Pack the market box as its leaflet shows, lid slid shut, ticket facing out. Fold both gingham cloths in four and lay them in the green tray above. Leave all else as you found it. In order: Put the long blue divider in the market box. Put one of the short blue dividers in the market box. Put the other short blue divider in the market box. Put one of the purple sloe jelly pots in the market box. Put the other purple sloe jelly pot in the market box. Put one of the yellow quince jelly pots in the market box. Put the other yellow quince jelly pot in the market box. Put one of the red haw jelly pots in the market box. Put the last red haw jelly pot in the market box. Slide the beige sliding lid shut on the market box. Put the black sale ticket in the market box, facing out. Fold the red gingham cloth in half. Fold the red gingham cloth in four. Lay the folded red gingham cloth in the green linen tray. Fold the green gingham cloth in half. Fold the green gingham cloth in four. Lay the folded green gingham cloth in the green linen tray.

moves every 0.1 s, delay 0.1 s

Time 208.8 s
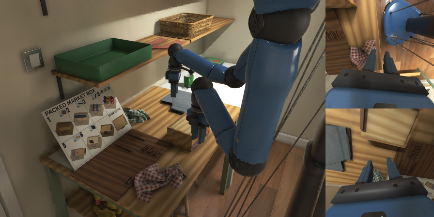C529 R515651553500600500482500402040e578606505 L536656459500600500566500424025e560618386

L486505490500518500500
L485504489500518500500
L485504489500518500503
L486504489500518500500
R500500499500500500503 L486504489500519501505
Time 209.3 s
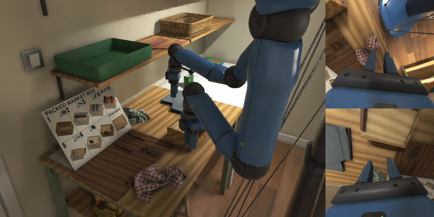C529 R515651553500600500482500402040e578606505 L527659453500600500536500407025e561618383

R500501494500501500500 L486504489500519501500
R500502488500502500497 L486503490500518500506
R499504478500503500500 L485503490500518500500
R499506468500505500493 L485504489500518500500
R499507461500506500500 L486504488500518500500
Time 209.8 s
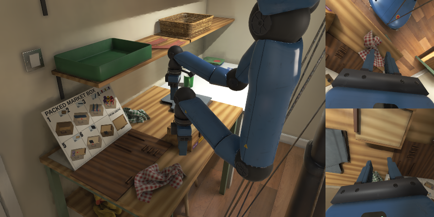C529 R515652546500600500478500402043e580607502 L519661447500600500500500400031e562618381

R498508459500506500491 L486504489500518501500
R498509458500506500500 L487505490500518501504
R499509459499506500500 L488506491499518500500
R499509459499506500500 L489507493499518500497
R498508459500506500500 L489508495500518501500
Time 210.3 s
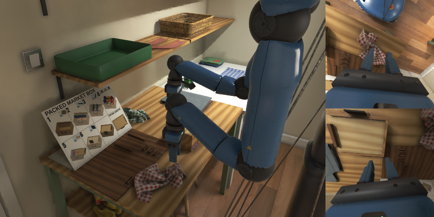C529 R514657523500600500466500406034e586612491 L512664441500600500466500406035e563618381

R498508459500506500500 L490509495500519501500
R499509459499506500503 L491509494500518500500
R499510460499506500500 L491509494500518500500
R500512460499505500500 L491509495500518500500
R501514461500504501500 L491509495500518500500
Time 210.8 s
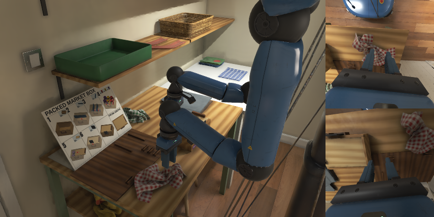C529 R514662500500600500456500410034e591615484 L507670438500600500435500424032e563618382

R502516461500504500503 L490509495500518500500
R503516462499504500495 L490509495500518501500
R503517462499504500500 L491509495500518501500
R503517462500504500500 L491509495500518500500
R503516462500503500505 L490508494500518500500
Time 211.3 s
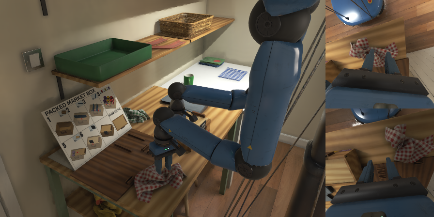C529 R515672478500600500449501414037e595616479 L501675435500600500413500451032e562618383

R502516462499503501500 L491509494500518500500
R502517462499504501500 L491509495500518500500
R503516462499504500500 L491509495500518500500
R502515464499503500500 L490509495500518501500
R502512472500503500500 L490509495500518501500
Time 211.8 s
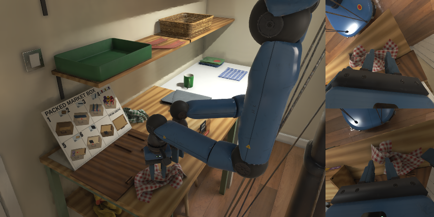C529 R517681457500600500443500418032e595616474 L496680432500600500401500484032e560618385

R502508480 L491509494500518500500
R501504489499501500500 L492509495500518500500
R500502496 L492508496500516500500
L494505497500512500500
L496503498500507501500
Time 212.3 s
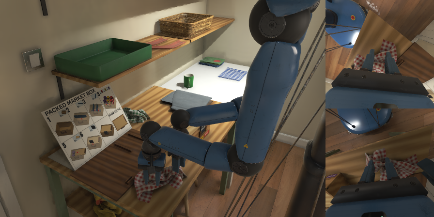C529 R518684449500600500440500420032e594615472 L491685429500600500401500517032e558618386

L498502499500503501500
L500500499500501500500
hold
hold
R500502500 L500502500
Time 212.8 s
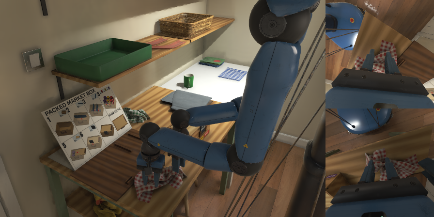C529 R518684449500600500441500420032e594615472 L490686429500600500402500522032e558618386

R500505499 L499505500
R501509497 L498508500
R501513496 L498511500
R501514496 L498513500
R501515496 L498514499
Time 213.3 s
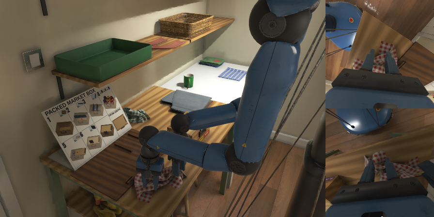C529 R518689448500600500441500420032e593615472 L490690429500600500402500522032e557618387

R502516496 L498514499
R502516496 L498514500
R501515498 L497514500
R500515499 L497514500
R499514501 L497513500
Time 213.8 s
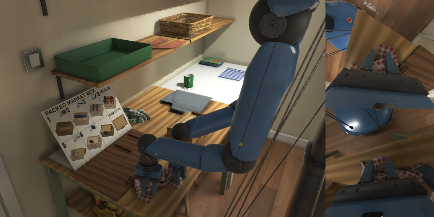C529 R518698447500600500441500420032e591614470 L488698429500600500402500521032e554618388

R499512502 L496511500
R499509504 L495509501
R499507504 L495507502
R499506504 L494506502
R498505504 L494505502
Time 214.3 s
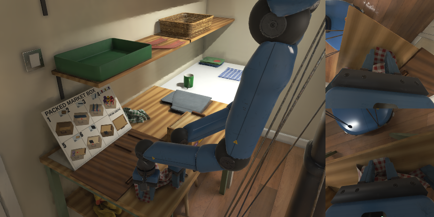C529 R518704448500600500441500420032e588614470 L486704429500600500402500522032e550617391

R498504503 L496505502
R500504502 L497504501
R500503501 L498503501
R500503500 L500503500
R501503500 L500502500
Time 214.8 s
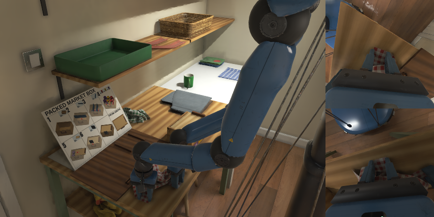C529 R517706449500600500441500420032e586613470 L484706430500600500402500522032e547617392

R501502500 L500502500
R501503500 L500503500
hold
hold
hold
R501503500500500500494 L501503500500500500494
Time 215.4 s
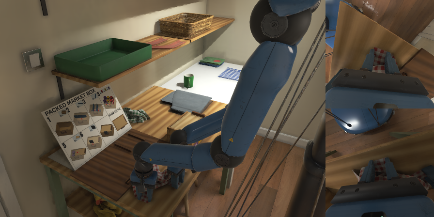C529 R517706449500600500441500420032e586613470 L484706430500600500402500522032e547616393

R501502500 L501502500
R501502500499500500490 L500502500500500500490
hold
L500501499
hold
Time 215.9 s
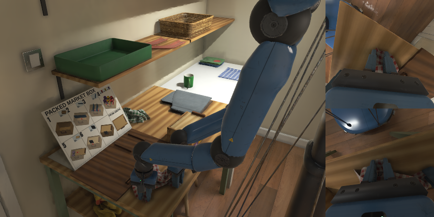C529 R517706449500600500441500419022e586613470 L484706430500600500402500522022e547617392

hold
R500502500500500500495 L500501500500500500496
hold
hold
R500501499499500500496 L500501500500500500495
hold
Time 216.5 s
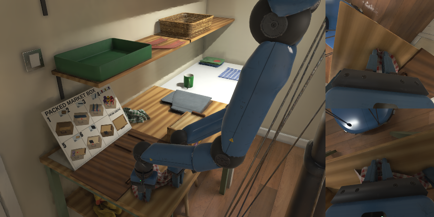C529 R517706449500600501441500420018e586613470 L484706430500600500402500522019e547617392

hold
R501502500500500500496 L501501499500500500496
hold
hold
R500501500499500499497 L500501500500500499497
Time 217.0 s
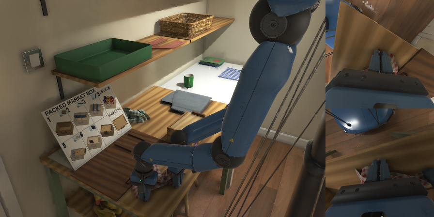C529 R517706449499600501441500420010e586613470 L484706430499600500402499522010e547617392

hold
R500502500500500500503 L500501500500500500504
hold
R501501500500500500495 L500501500500500500495
hold
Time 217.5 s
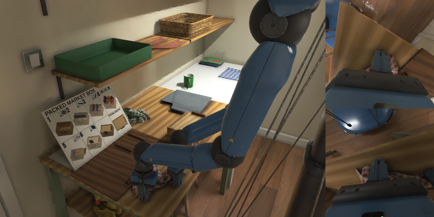C529 R517706449500600500441500420005e586613470 L484706430500600501402500522006e547617392

hold
hold
hold
hold
hold
hold
